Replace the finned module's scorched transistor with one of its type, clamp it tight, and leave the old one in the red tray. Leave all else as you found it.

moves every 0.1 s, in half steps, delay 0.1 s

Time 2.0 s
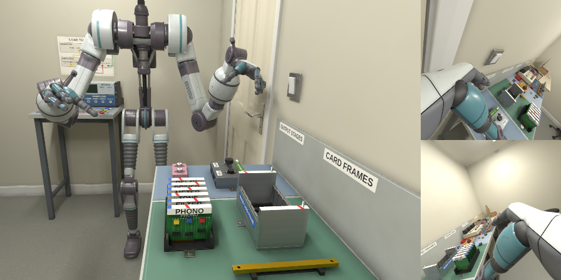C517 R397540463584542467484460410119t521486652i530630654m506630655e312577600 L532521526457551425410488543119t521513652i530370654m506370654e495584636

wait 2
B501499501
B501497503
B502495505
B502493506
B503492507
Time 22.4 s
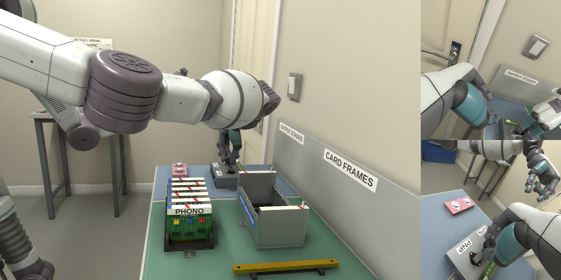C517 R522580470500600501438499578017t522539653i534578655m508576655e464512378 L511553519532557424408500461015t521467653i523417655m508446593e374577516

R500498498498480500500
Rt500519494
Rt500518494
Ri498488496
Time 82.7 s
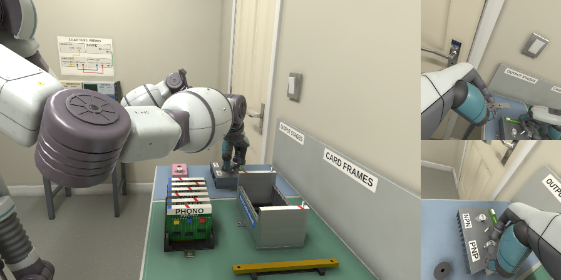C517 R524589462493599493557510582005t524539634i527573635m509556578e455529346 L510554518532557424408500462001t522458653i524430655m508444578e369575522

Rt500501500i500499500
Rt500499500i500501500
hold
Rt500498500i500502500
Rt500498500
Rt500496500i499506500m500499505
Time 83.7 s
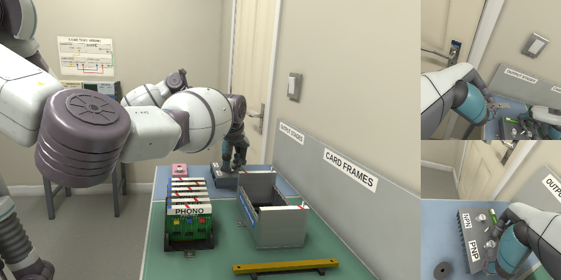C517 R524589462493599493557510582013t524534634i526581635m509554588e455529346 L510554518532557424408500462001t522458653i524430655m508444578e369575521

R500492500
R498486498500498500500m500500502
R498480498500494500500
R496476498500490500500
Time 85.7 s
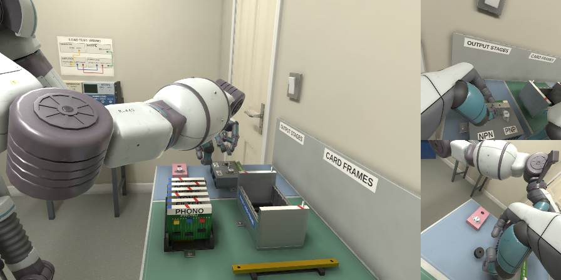C517 R499579454500600500470500595014t524534634i526582635m509554593e452528335 L520576476510567427401500487000t522457653i524429655m508444578e381577507

L503514484t503491497i502511496
hold
L500500502500500500500
hold
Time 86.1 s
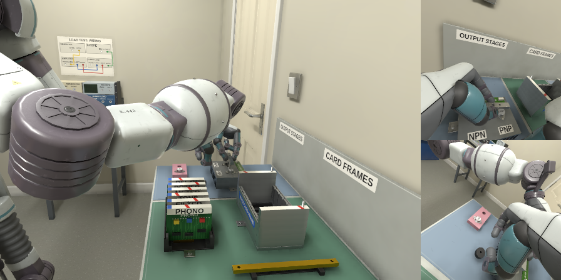C517 R498579455500600500470500595014t524534634i526582635m509554593e452528335 L521579473510567427401500487000t523458653i524430655m508444578e380578506

hold
Rt500499501i500502503m500500501
Rt500491511i500513513m499502516
Rt501477519i502530519m498514541
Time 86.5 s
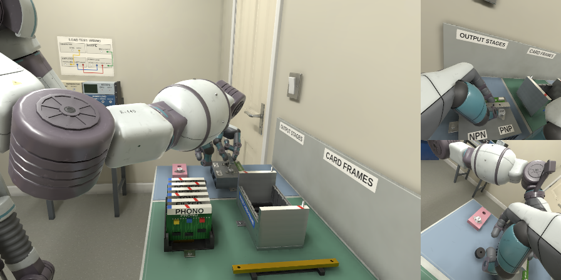C517 R498579454500600500470500595015t524533635i526584638m509554594e452528335 L521579473510567427401500487001t523458653i525430655m508444578e381578506

Rt501465517i503540513m499551555
Rt500465507i506531504m501563541
Rt497477500i507515499m502557517
Rt497489498i505504499m502531502 Lt501489497
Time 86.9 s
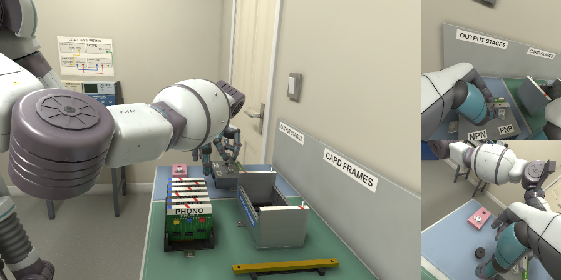C517 R498579454500600500470500595104t525494654i530628654m508609654e452528335 L521579473510567427401500487001t523458653i525430655m508444578e381578506

Rt498495499m501514500
hold
hold
hold
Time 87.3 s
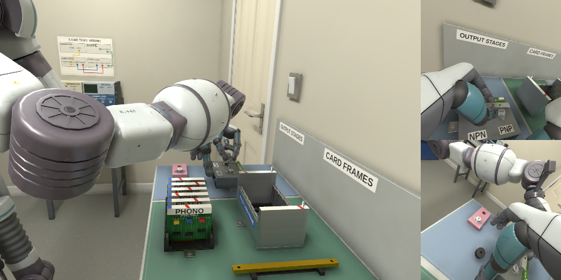C517 R498579454500600500470500595119t522486652i534629654m509630654e452528335 L521579473510567427401500487000t522458653i524430655m508444578e381578506

L498500500500496500500
L494504498498488500500
L494508496498486500500
L496510496
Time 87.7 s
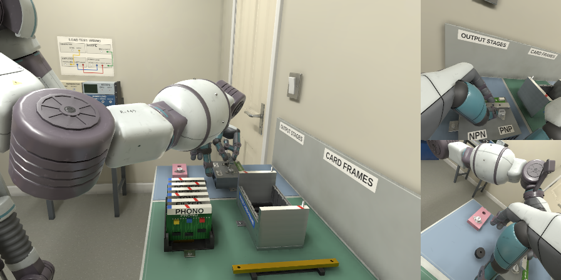C517 R499579455500600500470500595119t522486652i534629654m509630654e452528335 L521579473514567427402500482000t522458653i524429655m508444578e378580503

L500508498
L500510500
L500512500
L500510500
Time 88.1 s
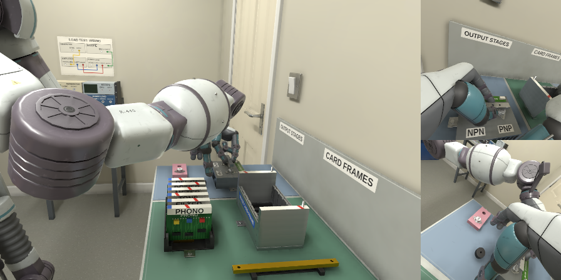C517 R498579454500600500470500595119t522486652i534629653m509630654e452528335 L521581473515566427402500480000t522458653i524429655m508444578e377580503

L500508500
L498510500
L500510500
L500510500
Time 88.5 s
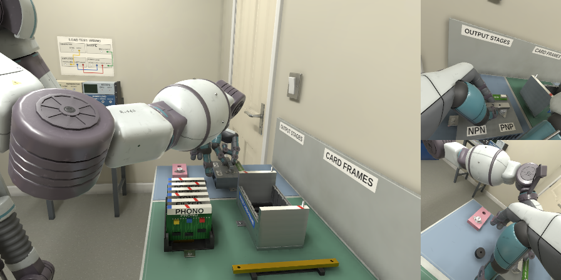C517 R498579454500600500470500595119t522486652i534629653m509630654e452528335 L520583473515566427402500480000t522458653i524429655m508444578e376580503

L500508500
hold
hold
hold
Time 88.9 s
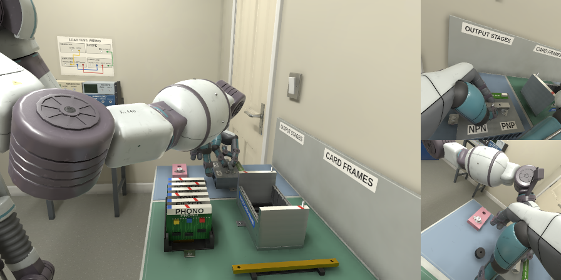C517 R498579454500600500470500595119t522486652i534629653m509630654e452528335 L521584473515566427402500480000t522458653i525430655m508444578e376580502

hold
hold
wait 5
R500518498t499507501i500494501m500497500 Lt501494498i501507498
R500538498t499510501i500491501m500494500 Lt500498500i500502500
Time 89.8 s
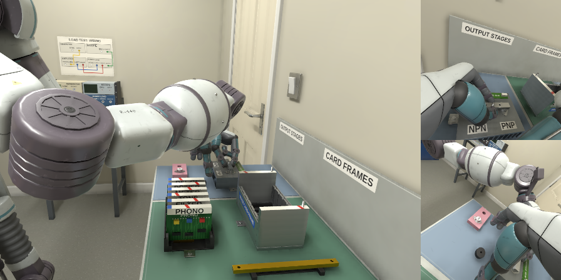C517 R498579454500600500470500595119t522487652i534629654m509630654e452528335 L521584473515566427402500480000t522458653i525429655m508444578e376580502

R500548500t500512501i500489501m500491500 Lt500501500i500499500
R502542500t500511500i500490500m500490500
R500538500t500510500i500490500m500489500 L500500500500498500500t500501500i500499500
R498536500t500510500i500490500m500489500 L500496500i500499500
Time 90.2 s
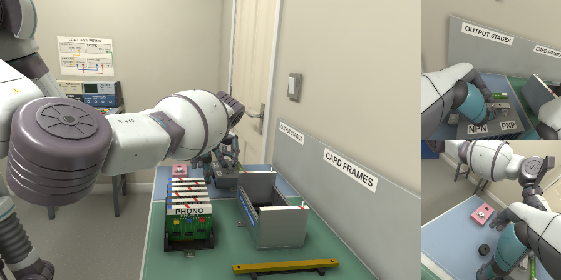C517 R499588454500600500470500595095t521502653i533615655m509619654e450532337 L521584473515566427402500480003t522459653i524428655m508444578e376581502

R500530500t500510500i500489500m500489500 L498480504t500504500i499496500
R500524500t500511500i500489500m500490500 L497458512t500508500i498490499m500501505
R500516500t500511500i500489500m500490500 L495436528t500508500i499490499
Rt500510500i500489500m500489500 L492424542498498498500t500505500i499493500m500501510
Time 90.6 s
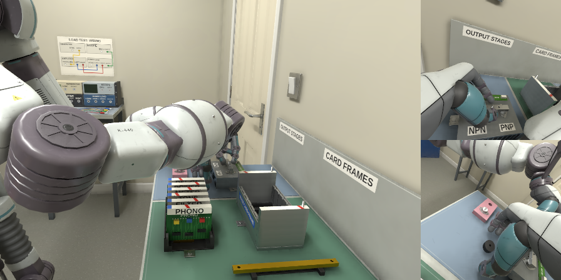C517 R499594454500600500470500595068t521515653i533601655m509605654e449535337 L520579474516566427402500479012t521465653i523421655m509445581e377580505

Rt500509500i500489500m500489500 L485432565496494498500t500501500m500500506
Rt500509500i500495500m500489500 L480448581494490500500m500499505
Rt500508500i500495500m500490500 L476458591492490500500m500500503e481496531
Rt500502500i500496500m500495500 L478460593492490498500m500500503
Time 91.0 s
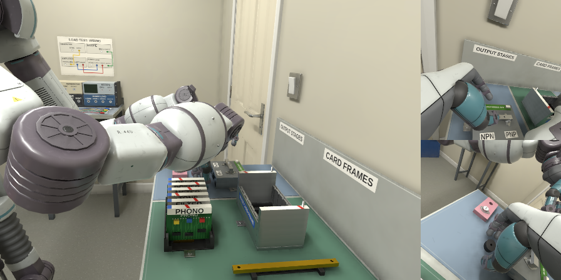C517 R498594454500600500470500595044t521526653i533590655m509591655e449535337 L517566488520564426403500474017t521468653i523416655m509445589e375578512

Rt500502500m500496500 L478462591492490498500m500500503
Rt500502500 L478464591492488498500
Rt500501500m500499500 L478466589492488498500m500500502
Rt500501500 L478470581494490498500
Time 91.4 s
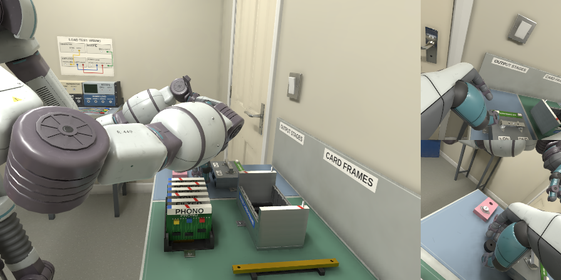C517 R499594454500600500470500595036t521529653i533586655m509586655e449535337 L513558506527560424406500466016t521467653i523416655m509445592e371576518

L483476563496492500500
L490484542496496500500
L495492520498498500500
hold
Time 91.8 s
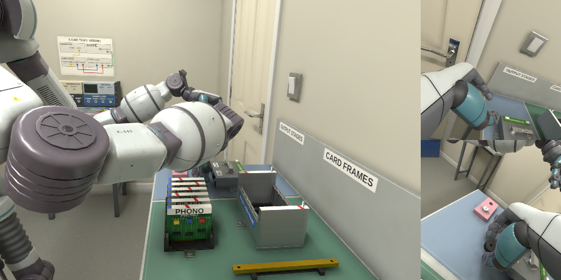C517 R499594454500600500470500595036t521529653i533586655m509586655e449535337 L510554518531557424407500462016t521467653i523416655m509446593e369575522

R500500500
hold
hold
Rt500504500i500496500m500496500
Rt500505500i500495500m500495500
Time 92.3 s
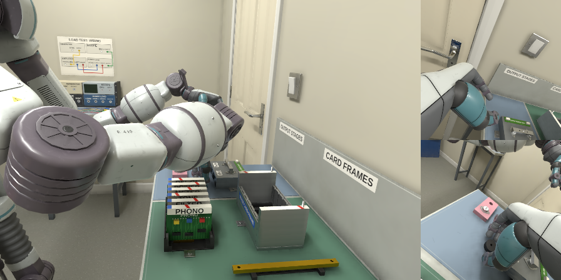C517 R499594454500600500470500595032t521532653i533584655m509584655e449535338 L510554518531557424408500462016t521467653i523416655m509446593e369575522

Rt500505500i500495500m500495500
Rt500505500i500495500m500495500
Rt500504500i500495500m500495500
Rt500504500i500494500m500495500
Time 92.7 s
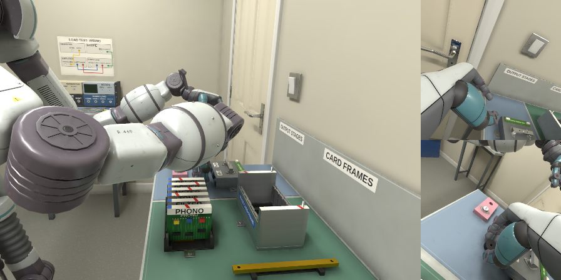C517 R499594454500600500470500595022t522536654i533578655m509579655e449535338 L510554518531557424408500462016t521467653i523416655m509446593e369575522

Rt500499500i500494500m500500499
Rt500503499i500499499m500498499
Rt501510497i499498498m500496498
Rt501513497i499497499m500495499
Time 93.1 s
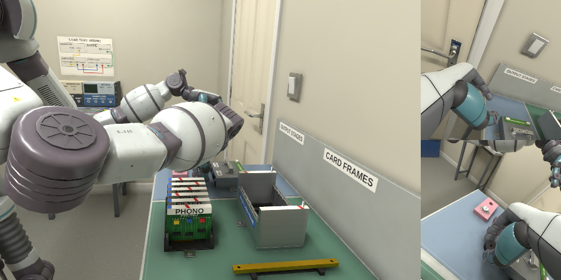C517 R499594454500600500470500595020t522536653i534576654m509578654e449535338 L510554518531557424408500462016t521467653i523416655m509446593e369575522

R500490500i499496499
R500472500t500510498m500494498e508482494
R500456500
R500448500
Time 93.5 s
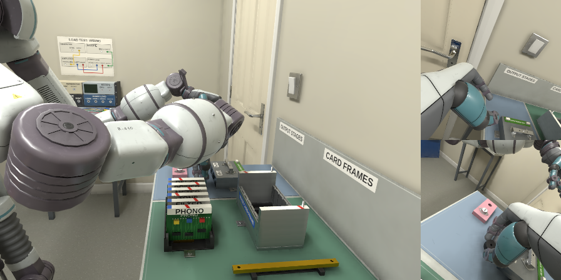C517 R499589454500600500470500595019t522537653i533576655m509578655e450532336 L510553518531557424408500462016t521467653i523416655m509446593e369575522

R500450502500506502500
R506450504500518500500
R514452511500528500500
R523456515500534500500
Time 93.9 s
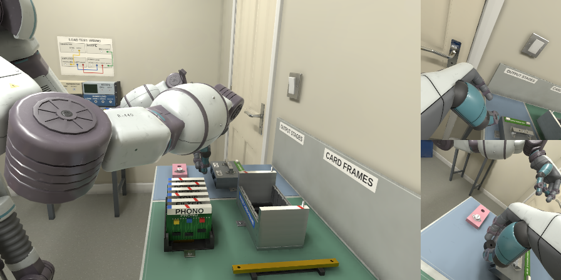C517 R500579455500600500480500598019t522537653i533576655m509578655e452529334 L510554518531557424408500462016t521467653i523416655m509446593e369575522

R533460521500538500500t501511497i500495499
R539466528500538500500
R543476532500538500500t501512497m499493498
R545484532500536500500t501513496i499494498m499492497e515488523
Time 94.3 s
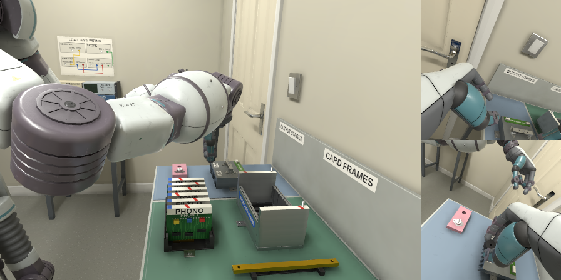C517 R507572460499600500507500600019t522538653i534576655m509578655e454526337 L510554518531557424408500462016t521467653i523416655m509446593e369575522

R547490534500536498500t501514496
R547496534500536498500
R545504532500536498500
R543512530500536498500
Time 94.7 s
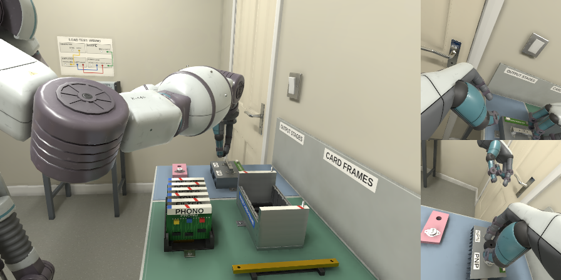C517 R516571467499600500532500595018t522538653i534576655m508578655e456525343 L510554518531557424408500462016t521467653i523416655m509446593e369575522

R533518523500530498500
R519522515500520498500
R508520506500510498500
R502512500500504498500
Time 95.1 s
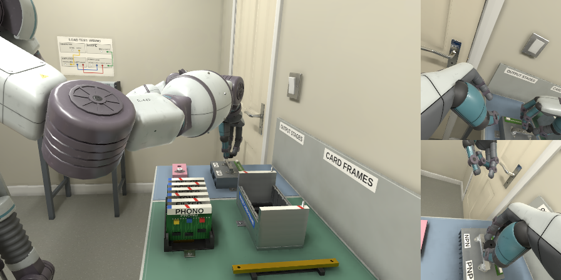C517 R521575470499600500546500589018t522538653i534576655m508578655e456527347 L510554518531557424408500462016t521467653i523416655m509446593e369575522

hold
hold
hold
R500502500500500498500
R498504500500500496500
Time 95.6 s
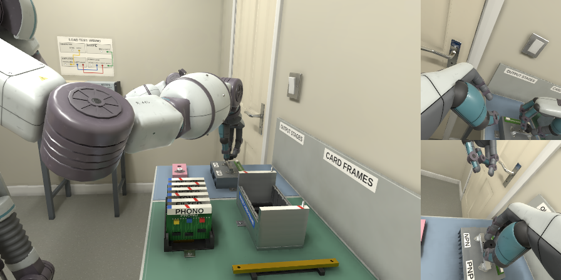C517 R521575470500600500546500589018t522538653i534576655m508578655e456527347 L510554518531557424408500462016t521467653i523416655m509446593e369575522

R496506500502500494500
R496508500
R500508500
R502508500
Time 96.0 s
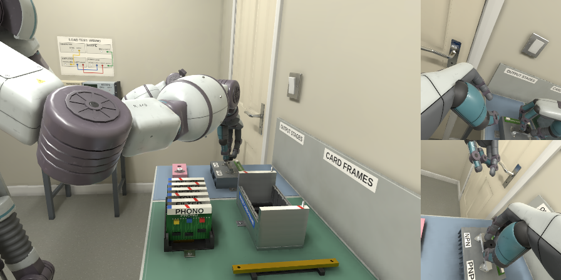C517 R521576470503600501546498589018t522538653i534576655m508578655e455528346 L509554518531557424408500462016t521467653i523416655m509446593e369575522

R500510500
R500510500
R500508500
R500504500
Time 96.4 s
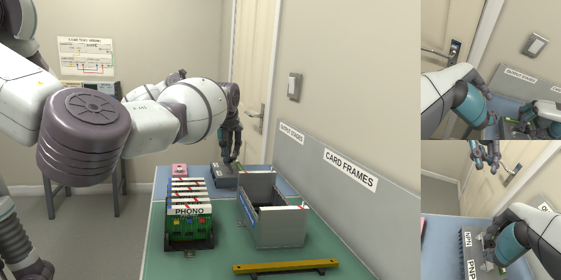C517 R521578470503600501546498589018t522538653i534575654m508578655e455529346 L510554518531557424408500462016t521467653i523416655m509446593e369575522

hold
hold
R500502502500532502500e490522508
R502502502498566504500
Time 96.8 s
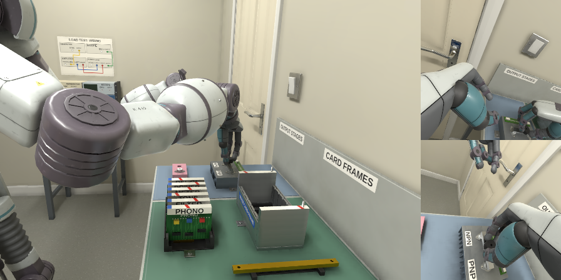C517 R521578470502600501552498585018t522538653i534575654m508578655e454530347 L510554518531557424408500462016t521467653i523416655m509446593e369575522

R502502502498588504500
R502502502498596502500
R502502502498600500500
R502502502498604498500 L502500500
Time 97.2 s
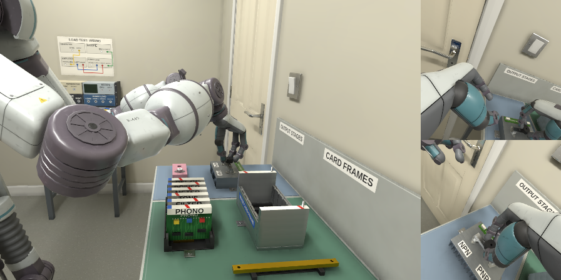C517 R521578470499600501593501537018t522538653i534575654m508578654e450538355 L509554518531557424408500462016t521467653i523416655m509446593e369575522

R502502502498606498500e487524602
R502502502496608498500
R502500502496590500500
R502502502496550500500
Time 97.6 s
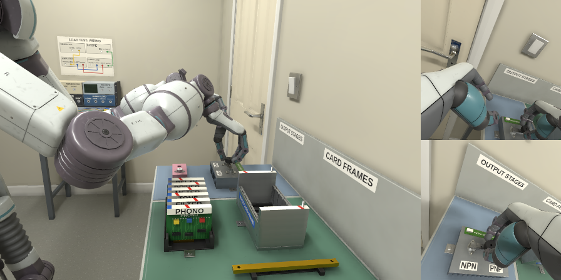C517 R521579471500600501595501468018t522538653i534575654m508578654e447543375 L510554518531557424408500462016t521467653i523416655m509446593e369575522

hold
R500500498
hold
R504502500t501511498m500494498
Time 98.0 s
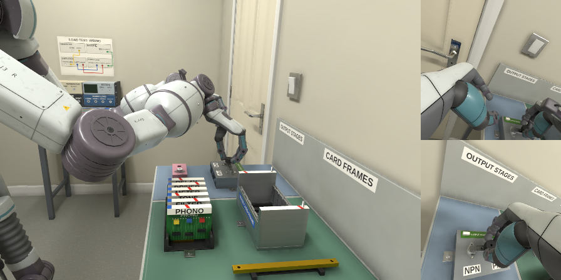C517 R521579471500600500592500462018t522538653i534575654m508578654e447543378 L510554518531557424408500462016t521467653i523416655m509446593e369575522

R522504503500494500500t500504499i499498499m500498499
R542504506500488500500t500500499i500501500m500501500e516480501
R552504504500484500500t501501499
R550504500500484498500i501503501m500503501
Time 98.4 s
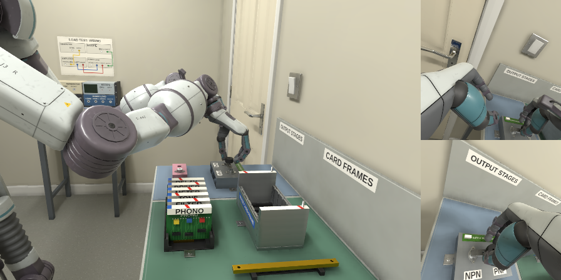C517 R526579473500600500595500468028t523528654i534575654m508578654e449540379 L509554518531557424408500462016t521467653i523416655m509446593e369575522

R539504488500482498500t499508499i500502500m500502500
R529500477500482498500t496505499i500503500m500503500
R513498471502482500500t495500499i500504500m500504500
R501498470502480500500t493497499m500503500
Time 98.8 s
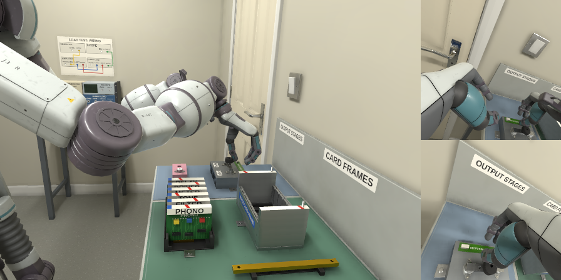C517 R533579470500600500598500480022t526537653i534578654m508582654e451538374 L510554518531557424407500462016t521467653i523416655m509446593e369575522

R487502473500480500500t493495500
R475502483500480500500t494492501
R468502497500482500500t496491501
R467502511500482500500t499489502
